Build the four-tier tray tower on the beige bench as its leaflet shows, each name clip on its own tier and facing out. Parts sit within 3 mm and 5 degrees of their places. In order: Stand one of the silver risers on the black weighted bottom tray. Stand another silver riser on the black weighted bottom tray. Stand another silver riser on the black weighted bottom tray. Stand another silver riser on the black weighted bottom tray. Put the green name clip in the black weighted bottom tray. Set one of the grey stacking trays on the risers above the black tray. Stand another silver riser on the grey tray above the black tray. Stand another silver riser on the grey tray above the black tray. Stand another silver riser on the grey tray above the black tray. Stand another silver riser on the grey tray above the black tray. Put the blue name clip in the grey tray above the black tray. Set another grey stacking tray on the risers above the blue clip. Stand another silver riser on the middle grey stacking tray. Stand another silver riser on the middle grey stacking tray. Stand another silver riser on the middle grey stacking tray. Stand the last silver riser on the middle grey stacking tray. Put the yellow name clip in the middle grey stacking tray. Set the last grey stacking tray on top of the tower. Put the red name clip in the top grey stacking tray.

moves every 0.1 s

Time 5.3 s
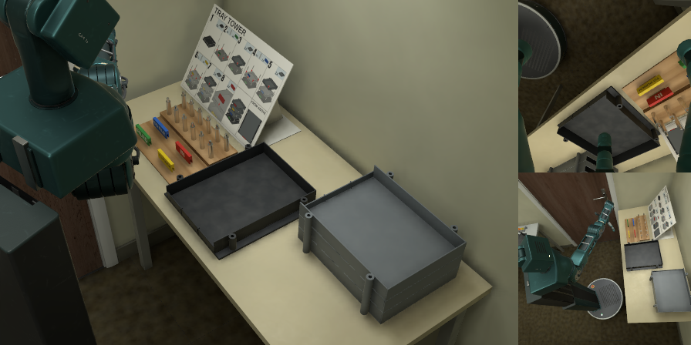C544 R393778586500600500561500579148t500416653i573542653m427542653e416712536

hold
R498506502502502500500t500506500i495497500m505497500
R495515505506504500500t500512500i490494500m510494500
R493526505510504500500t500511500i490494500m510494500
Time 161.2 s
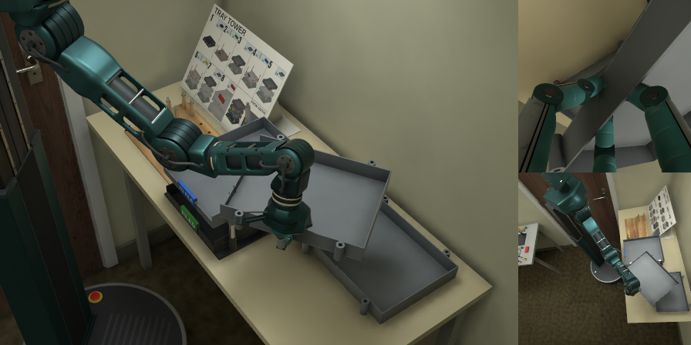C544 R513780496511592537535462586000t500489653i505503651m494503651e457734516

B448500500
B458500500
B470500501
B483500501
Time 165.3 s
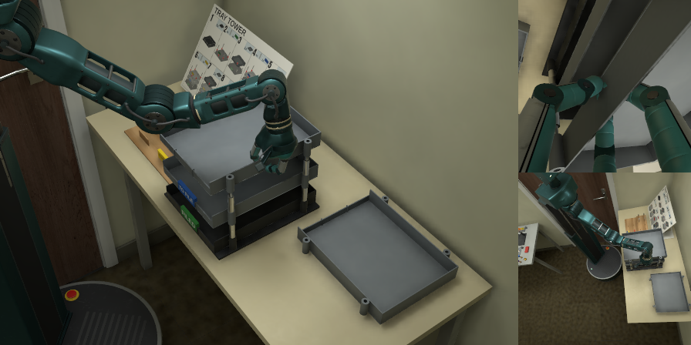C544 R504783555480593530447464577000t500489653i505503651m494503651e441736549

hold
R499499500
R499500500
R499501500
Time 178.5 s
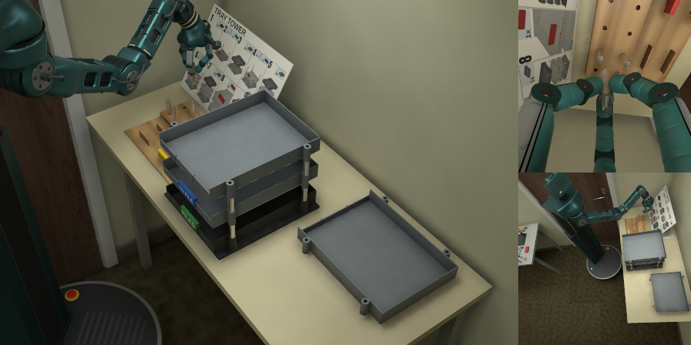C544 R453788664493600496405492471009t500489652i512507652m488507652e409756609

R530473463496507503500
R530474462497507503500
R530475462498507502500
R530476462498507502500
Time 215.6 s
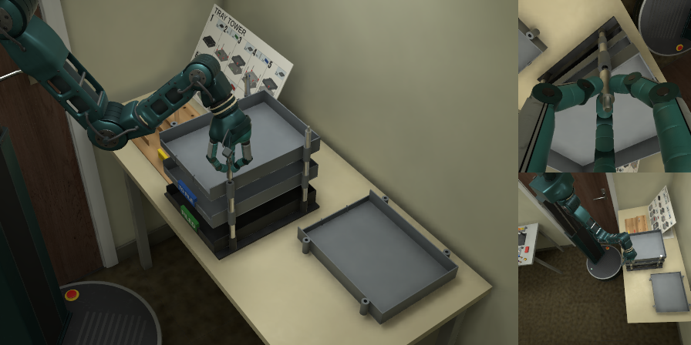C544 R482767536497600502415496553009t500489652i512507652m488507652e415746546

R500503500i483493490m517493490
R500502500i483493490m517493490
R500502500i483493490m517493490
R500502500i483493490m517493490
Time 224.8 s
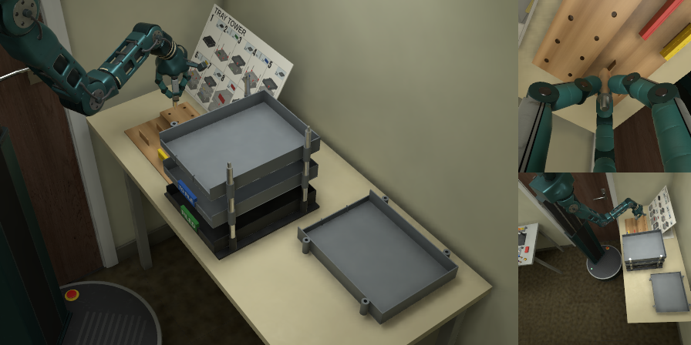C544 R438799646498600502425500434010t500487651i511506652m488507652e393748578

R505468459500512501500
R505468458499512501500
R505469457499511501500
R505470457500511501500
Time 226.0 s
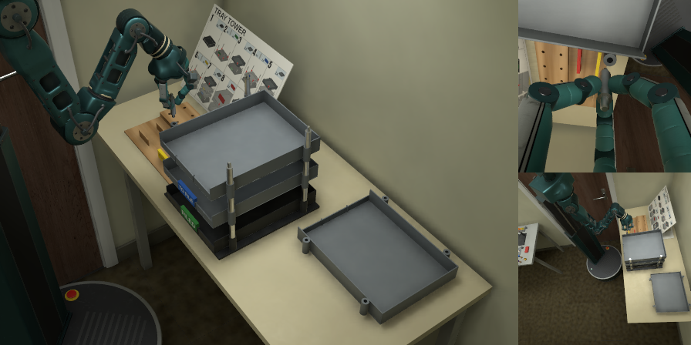C544 R444764592500600502403500476010t500487651i511506652m488507652e391753559

R503496489
R501499497
R500500500499500500500
hold
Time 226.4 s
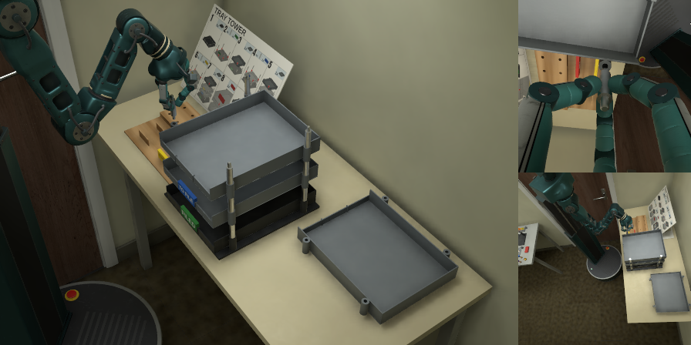C544 R445763591500600500403500477010t500487651i511506652m488507652e391753559

hold
R500502500499501500500
R500503501499502500500
R500504501500502500500
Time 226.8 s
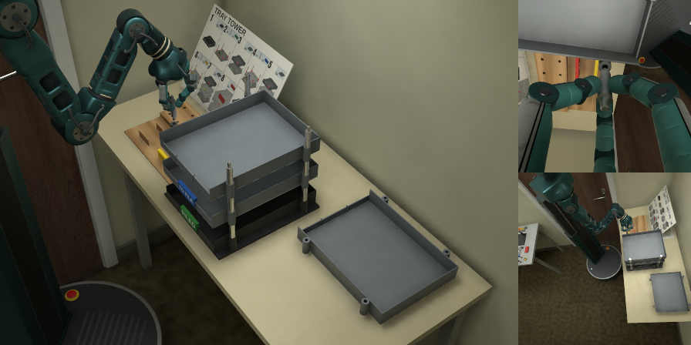C544 R445764591500600500402500479010t500487651i511506652m488507652e391753559

R499504501500503500500
R499504500t500510495i484492491
R499504500500502500500i484492491
R500505500i484492491
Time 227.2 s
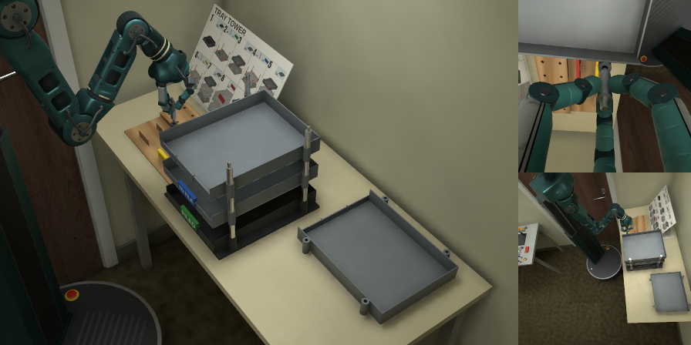C544 R444766591500600500402500483010t500487652i511506652m488507652e390754559

R500505500i484492491
R500503500i484492491
R500502500i484492491
R500502500i484492491m516492490
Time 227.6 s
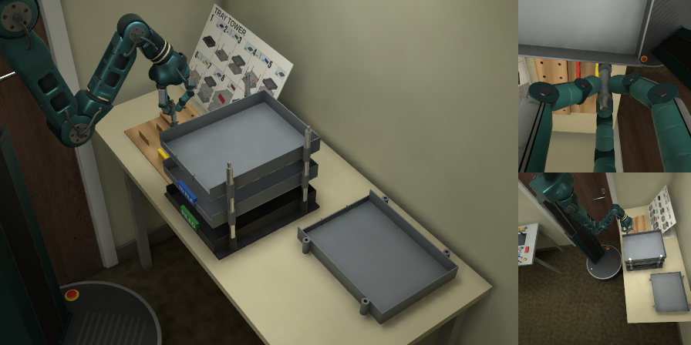C544 R444768591500600499402500483010t500487652i511506652m488507652e389754558

R500502500i484492491m516492490
R500503500i484493491m516492490
R500504500i484493490m516492490
R500504500i484493490m516492490
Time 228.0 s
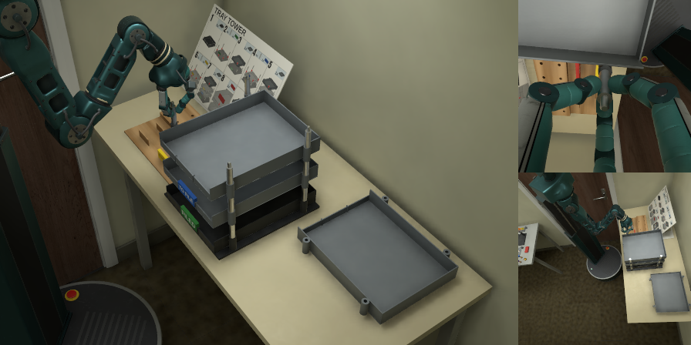C544 R444769591500600500402500483009t500487652i511506652m488507652e388754557

R500505500i484493490m516492490
R500505500i484493491m516492490
R500504500i484493491m516492490
Ri484493491m516492490
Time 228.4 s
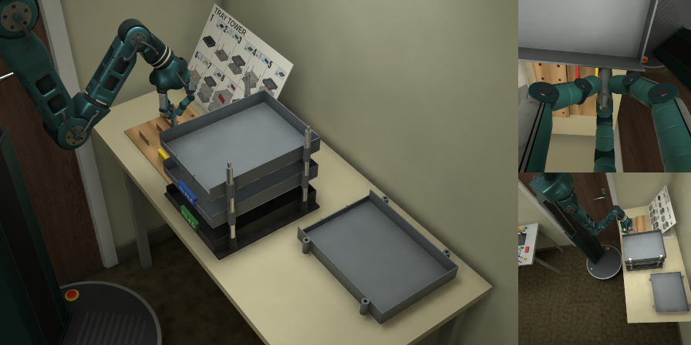C544 R444771591500600500402500483009t500487652i511506652m488507652e387755556

R500501500i484493491m516492490
R500501500i484493491m516492490
Ri484493491m516492490
Rt500508496i488494493m512494493
Rt500503499i496498498m504498498
Rt500499500i501500500m499500500
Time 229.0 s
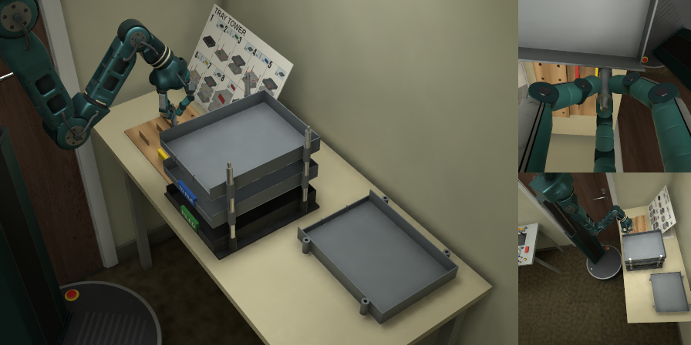C544 R444771591500600500402500483010t500487652i512507652m488507652e387755556

Rt500499500
Rt500498500i501501500m499501500
Rt500498500i502501500m498501500
Rt500496500i504502500m497502500
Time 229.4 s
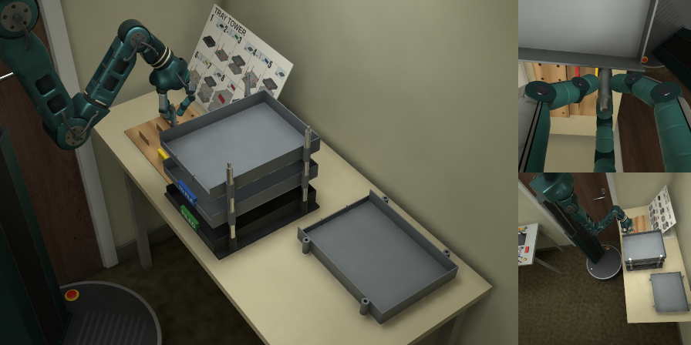C544 R444771591500600500402500483016t500484652i514508652m486508652e387755556

hold
Rt500497500m498501500
Rt500498500i502501500m498501500
hold
Rt500499500
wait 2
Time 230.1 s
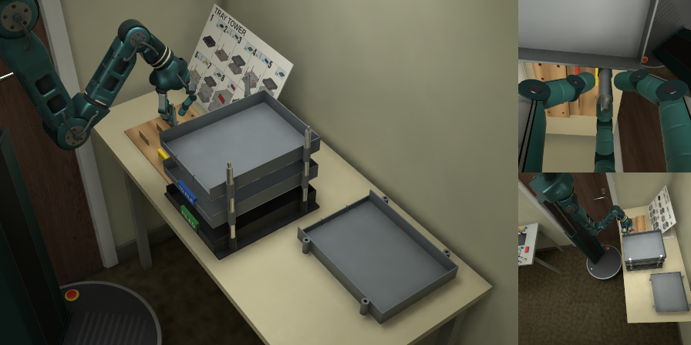C544 R444771591500600500402500483024t500480652i517510652m482510652e387755556

R500490500t500497501i503502501m497501501
R499479501499500500500
R496470508497502496500m498501500
R493469517495504492500t500499500
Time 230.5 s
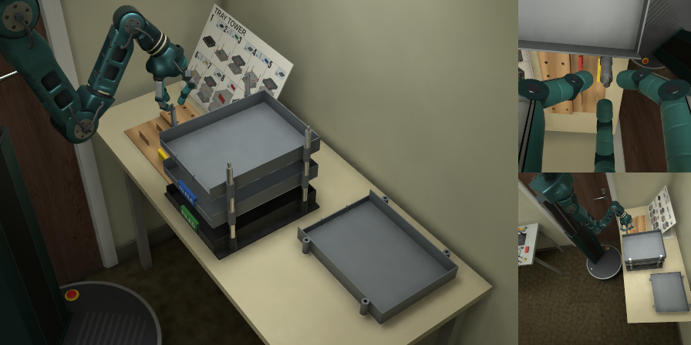C544 R443761593504600497401504485029t500477653i520512653m480511653e390753561

R487487529493506493500
R484511538493509496500
R486531535493511499500
R490543528494511502500
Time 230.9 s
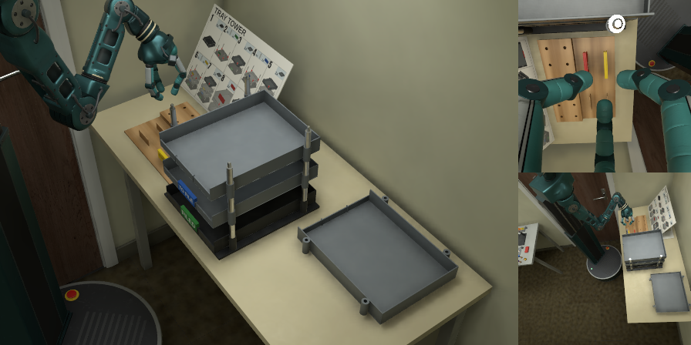C544 R437768607508599485400508498030t500477653i520512653m480511652e389752569

R493548522495510503500
R494550519496510502500
R494550516497510502500
R494550514498510502500
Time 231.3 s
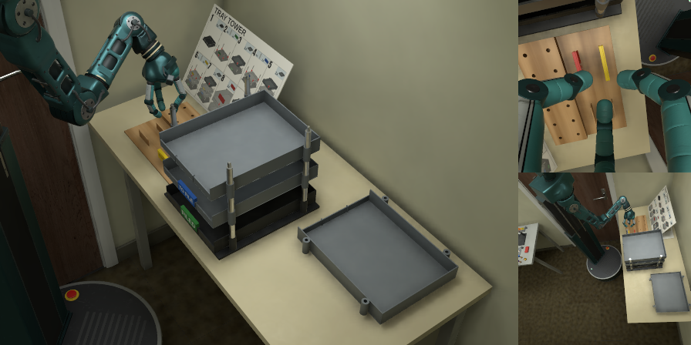C544 R434790615501597477401504513030t500477653i520512653m480511652e388751573

R495552510501511501500
R496553505505513501500
R498550499510514501500
R499546495512514501500
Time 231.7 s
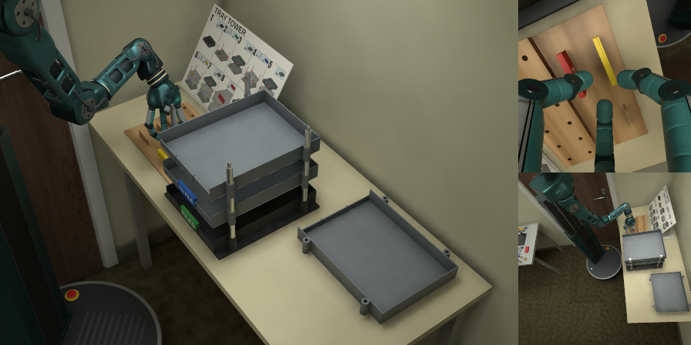C544 R433813617496599486405500533030t500477653i520512653m480512652e388751573

R499536494510512501500
R499524496508509500500
R500512498
hold
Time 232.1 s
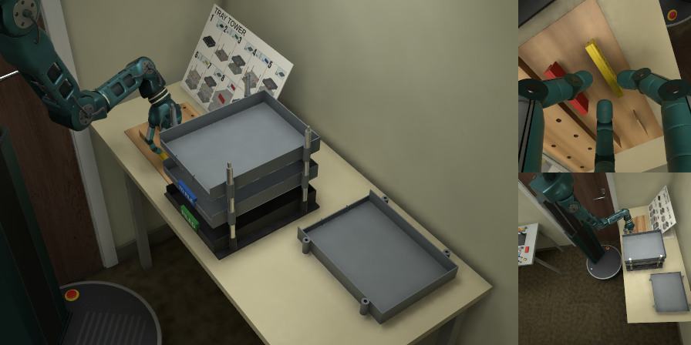C544 R433822616494600496409496542030t500477653i520512653m480512652e388752569

hold
hold
R500505500500501500500
R500512500
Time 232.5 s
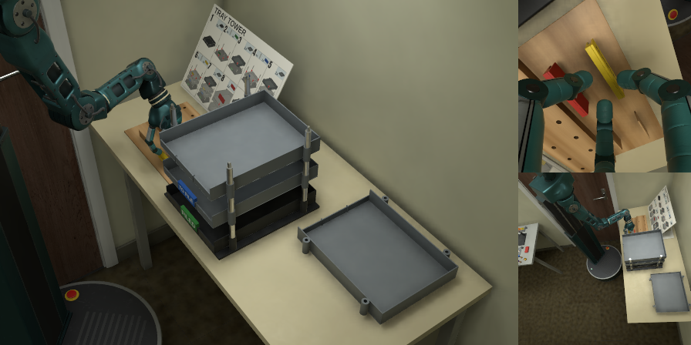C544 R433824616494600496410496543030t500477653i520512653m480512652e388752570

R500516500
R500517500501500500500
R500516500
R500512500
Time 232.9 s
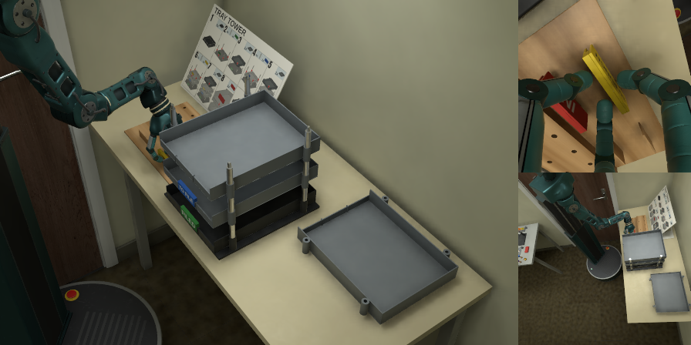C544 R432831616494600497410496543030t500477653i520512653m480512652e389751571

R500506500
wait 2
Rt500503500i497498500m502499500
Rt500505500i495497500m504498500
Rt500505500
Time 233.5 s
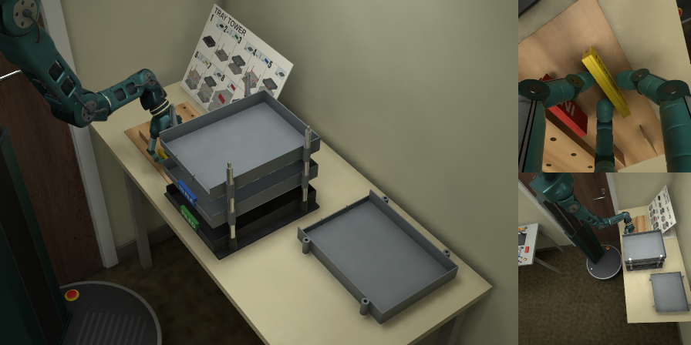C544 R432832616494600497410496543025t500480653i518510653m482511652e389751572

Rt500505500i495497500m504498500
Rt500505500i495497500m504498500
Rt500505500i495497499m504498500
Rt500506500i499499499m504498500
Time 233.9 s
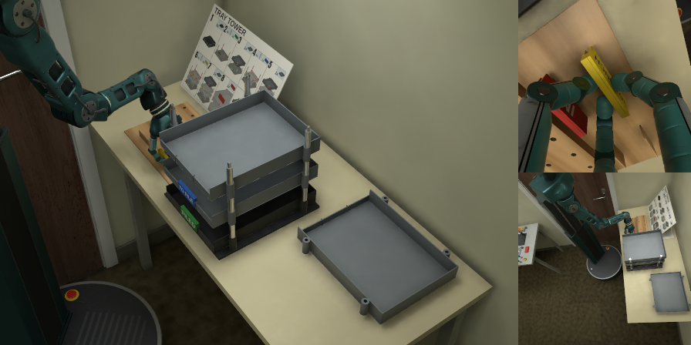C544 R432832616494600497410496543015t500485653i514508654m486508653e389751571

Rt500506499m504497500
Rt500504498i494496497m504498498
Rt500507495i484491492m510495494
Rt500512493i478487487m515492490
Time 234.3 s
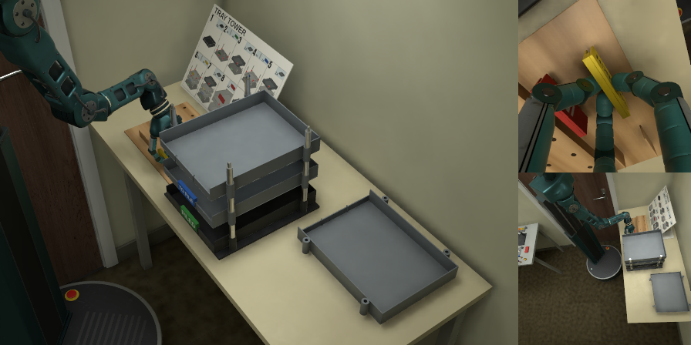C544 R432832616494600497410496543010t500488652i514508653m489506652e389751571

Rt500514493i477487486m516492490
Rt500513493i478487487m515491490
hold
hold
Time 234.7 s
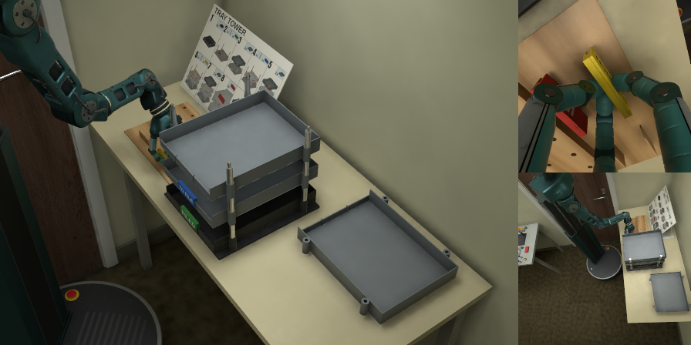C544 R433832616494600497410496543006t500492651i514508653m492504650e389751572

R500490500
R500478500499500500500
R501466502495499499500
R503457504491497499500
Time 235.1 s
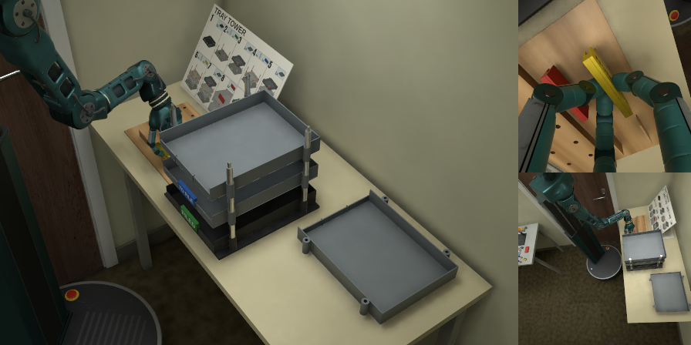C544 R433823616495600494410498543006t500492650i515508653m493504650e388751571

R506452506488496499500
R510450506486497498500
R514449504488497499500
R517449500492497500500
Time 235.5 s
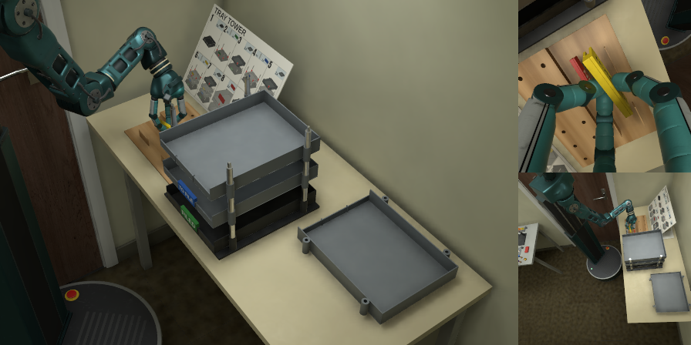C544 R437801618498597476408507537006t500492650i515508653m493504650e391748579

R521450495495497501500
R523452491497497501500
R525455486499498501500
R527458481500498501500
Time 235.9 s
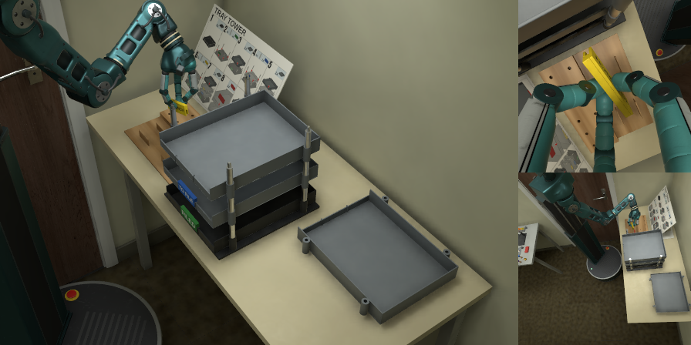C544 R447780614498596472406508533006t500492650i515509653m493504650e398744583

R528464474502498501500
R527470467503498501500
R523478458504499501500
R518486452506501501500
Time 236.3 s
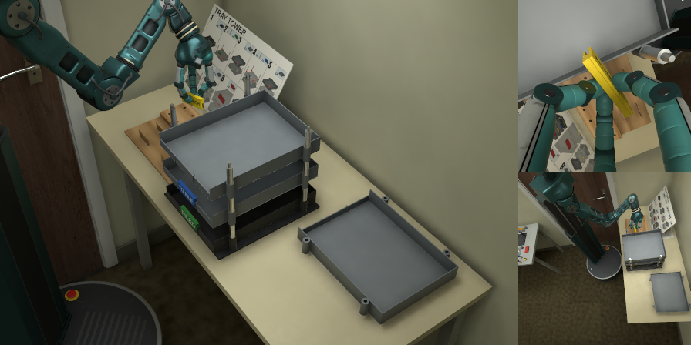C544 R458766600497597477405504531006t500492650i515509654m493504650e404744578

R509494448507502501500
R502501446507502500500
R495508448506502500500
R490513450506503500500
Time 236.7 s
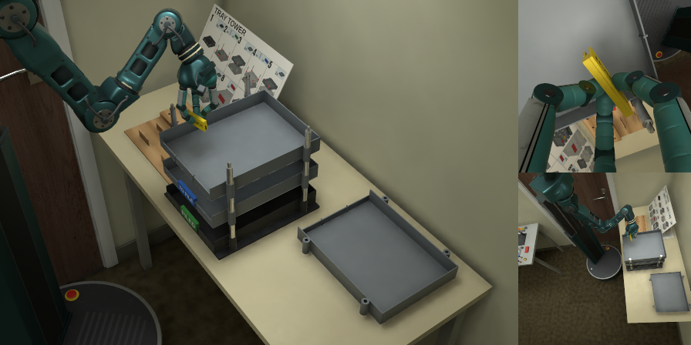C544 R460766577495599488406500534006t500492650i515509654m493504650e402750563

R487519454505503500500
R487522459504502500500
R490519469503502500500
R493513481502502500500
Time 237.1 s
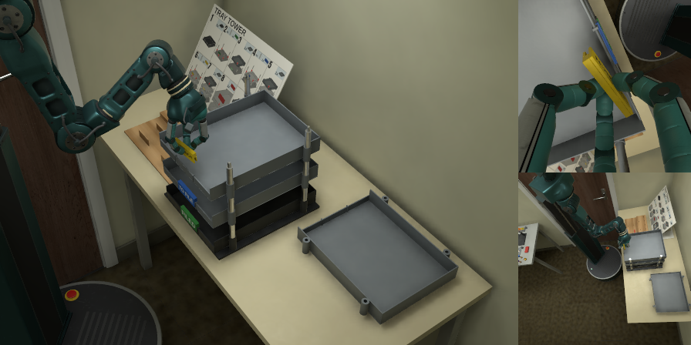C544 R455774559495600495407497538006t500492650i515509654m493504650e391754552

R497507491
hold
hold
hold
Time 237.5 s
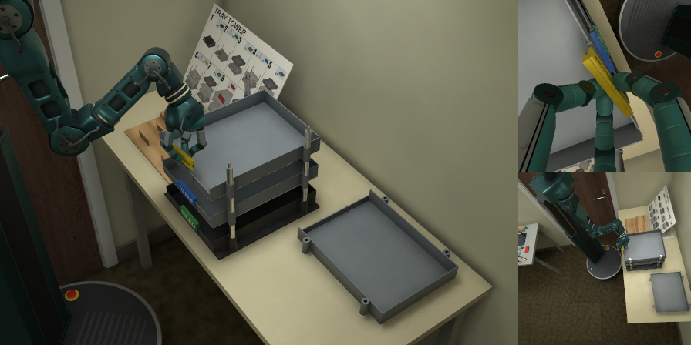C544 R454776557495600496408497539006t500492650i515509654m493504650e388755551

R500501500
R500502500500501501500
R500503500500503503500
R501504500500504503500
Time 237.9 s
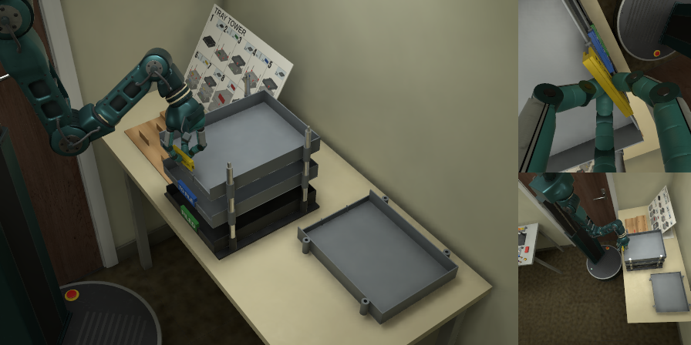C544 R454777557492600496409495540006t500492650i515509654m493504650e389755551

R501504501500504503500
R500504501500504503500
R500504500500504503500
R500503500
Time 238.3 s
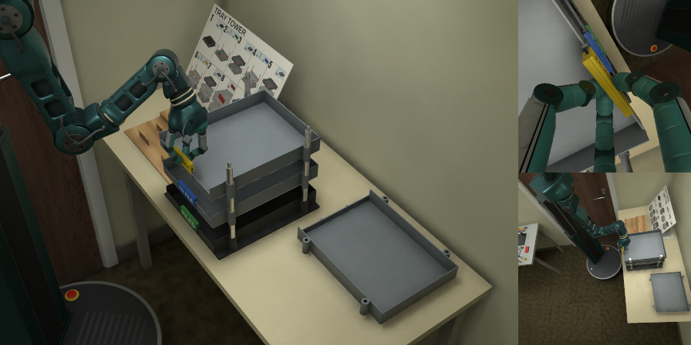C544 R454779557488599497412491546006t500492650i515509654m493504650e391754552

R500502500
R500503500
R500503500
R501502500
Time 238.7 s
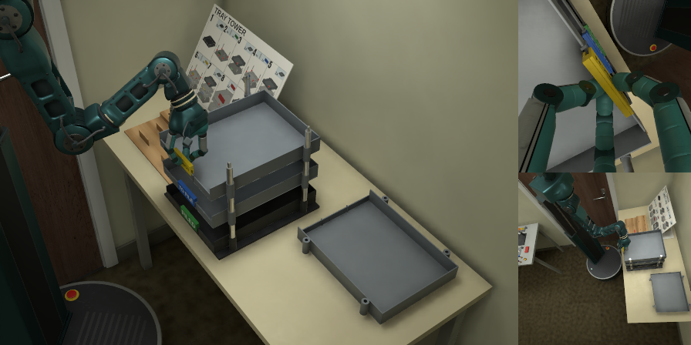C544 R454780557487599497412490546006t500492650i515509654m493504650e391754551

R501501501
R501501501
R501501501
hold
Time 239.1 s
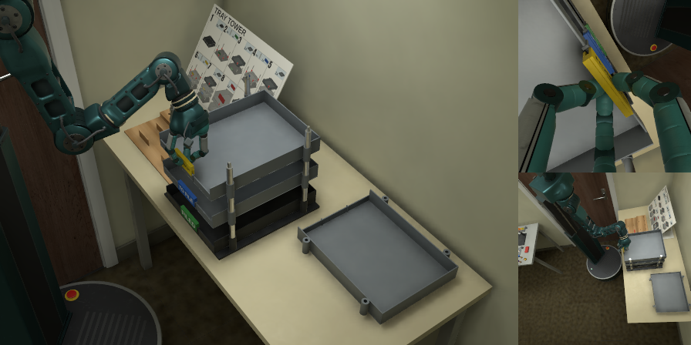C544 R455781558487599497412490546006t500492650i515509654m493504650e391754552

R501501500
R501502500
R500503500
R500503500
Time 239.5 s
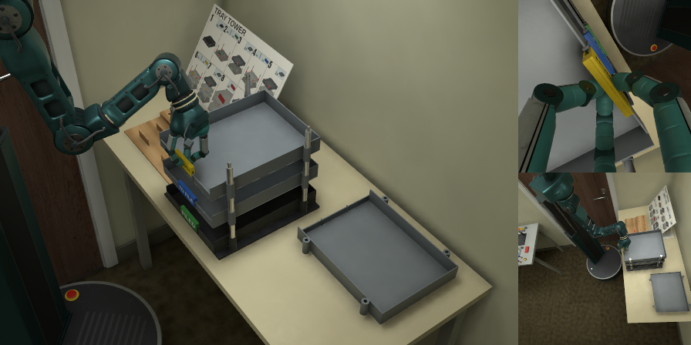C544 R455782558487599497412490546006t500492650i515509654m493504650e391754551

R500504500
R500504500
R500504500
R500504500
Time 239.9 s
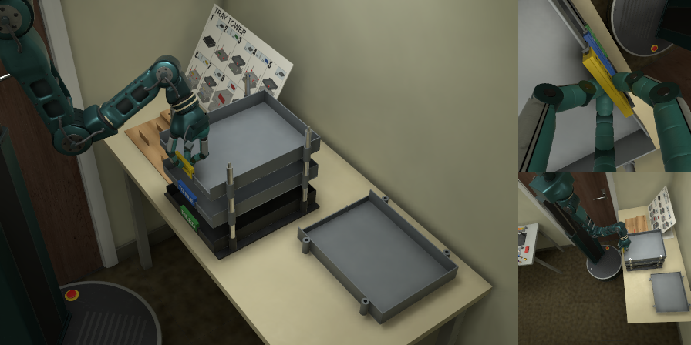C544 R455783558487599497412490546006t500492650i515509654m493504650e390754551

R500504500
hold
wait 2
Rt500508495i480488488m510494493
Rt500499499i489494494m502499498
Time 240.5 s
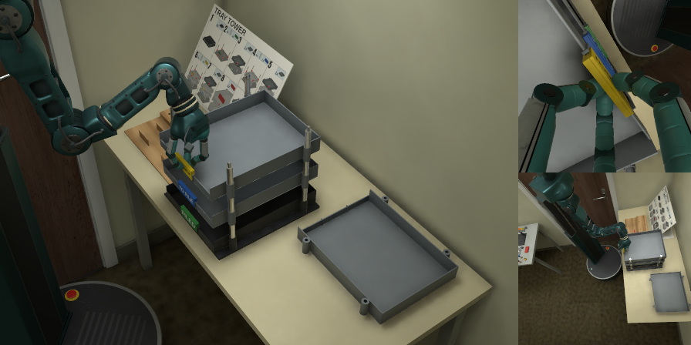C544 R455784558487599497412490546006t500492650i515509654m493504650e390755551

Rt500490502i500500498m492505502
Rt500487502i504502499m488507503
Rt500487502i504502499m487507503
Rt500493501i504502500m493504502
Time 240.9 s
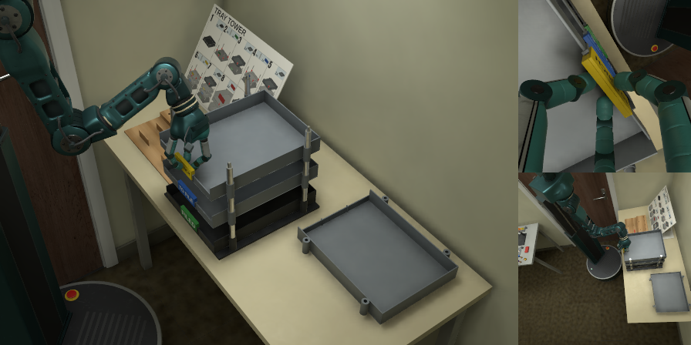C544 R455784558487599497412490546024t500479652i518510652m483510652e390755551

Rt500498500i502501500
Rt500501500m501500500
Ri499500500
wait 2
R500491499t500499500i501501500m499501500
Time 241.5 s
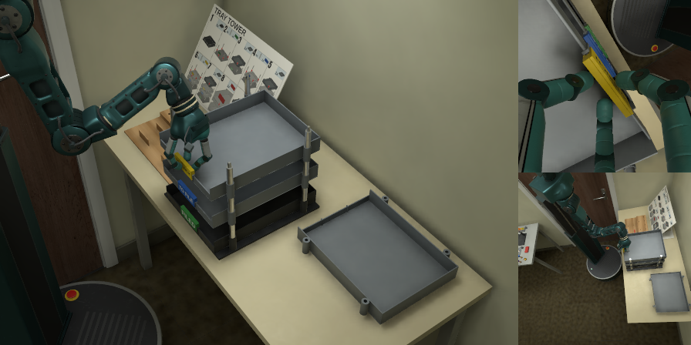C544 R455784558487599497412490546027t500478652i519511652m481511653e390755551

R502480499500502499500
R510471496501509497500
R520466493503516495500
R529468489504519493500
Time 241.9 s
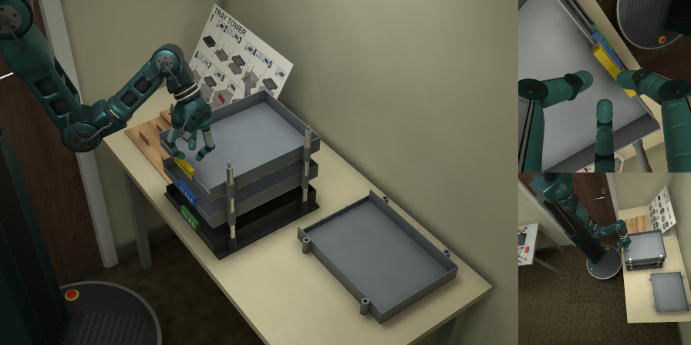C544 R459772556492600500418493557030t500477652i520512652m480512653e398753553

R534474487504519492500
R529481489503516494500
R520488493501510496500
R510494497500505498500
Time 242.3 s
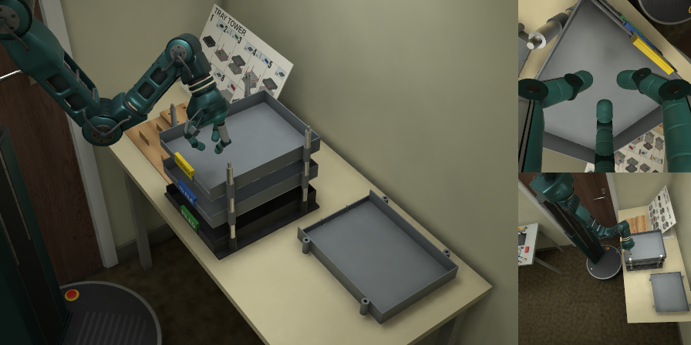C544 R472764552502600506433497574030t500477653i520512652m480512653e409748553

hold
R500499500
hold
hold
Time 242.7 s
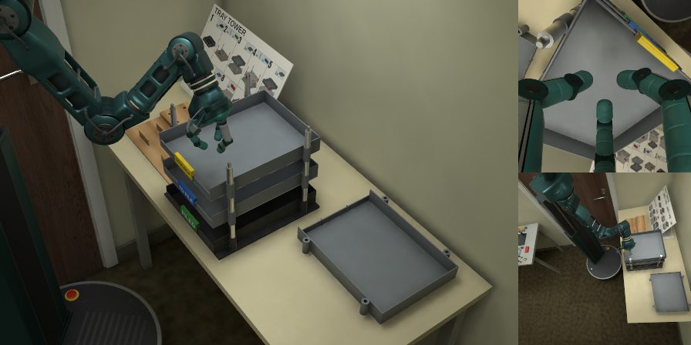C544 R473763551502600506434497575030t500477653i520512652m480512653e410748553

B508500500
B520500500
B534500500
B545500500
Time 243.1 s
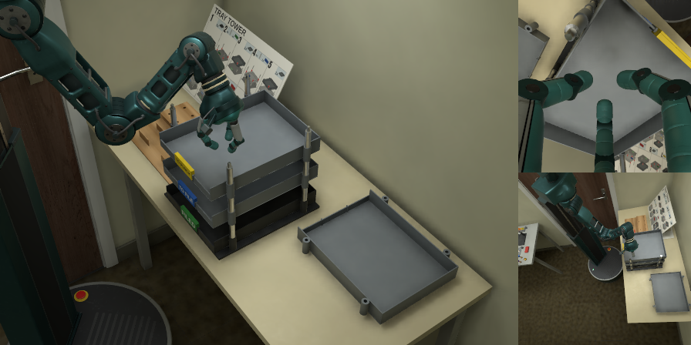C544 R482762551503600505434498575030t500477653i520512652m480512653e418748552

B554500499
B559500499
B560500499
B557500500
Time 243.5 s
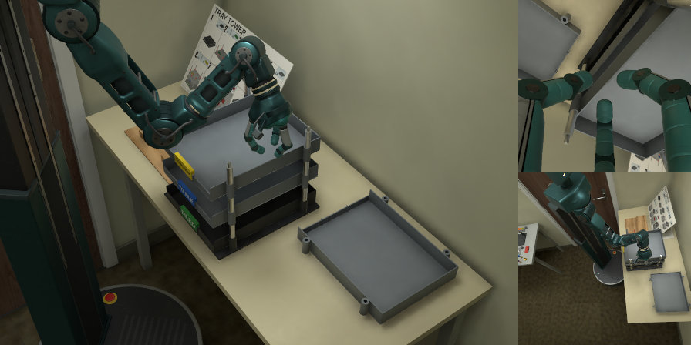C544 R509763547502600506434497575030t500477653i520512652m480512653e443748549

B550500500
B541500500
B529500500
B515500500
